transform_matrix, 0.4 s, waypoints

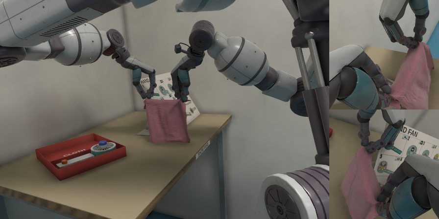R 494 111 194, 0 0 -100, 97 26 0, 0, tips 22 50 152, 30 69 154, 6 67 154. L 591 244 206, 0 0 -100, -26 97 -1, 0, tips 20 -50 151, 30 -68 154, 6 -68 153. Base. Camera -432 378 358, 96 -20 -21, -22 -97 -8
right matrix: -0.258 0.966 0.002 0.494 0.966 0.258 0.003 0.111 0.002 0.003 -1.000 0.194; gripper: 0.000; thumb: 0.022 0.050 0.152; index: 0.030 0.069 0.154; middle: 0.006 0.067 0.154
left matrix: -0.966 -0.259 0.004 0.591 -0.259 0.966 -0.005 0.244 -0.003 -0.006 -1.000 0.206; gripper: 0.000; thumb: 0.020 -0.050 0.151; index: 0.030 -0.068 0.154; middle: 0.006 -0.068 0.153
base: 0.000 0.000 0.000

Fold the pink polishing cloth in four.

right matrix: -0.225 0.974 0.004 0.465 0.974 0.225 0.004 0.132 0.003 0.004 -1.000 0.155; thumb: 0.023 0.056 0.150; index: 0.030 0.064 0.152; middle: 0.006 0.066 0.153
left matrix: -0.937 -0.349 0.014 0.560 -0.349 0.937 -0.005 0.268 -0.011 -0.009 -1.000 0.170; thumb: 0.022 -0.055 0.150; index: 0.029 -0.062 0.152
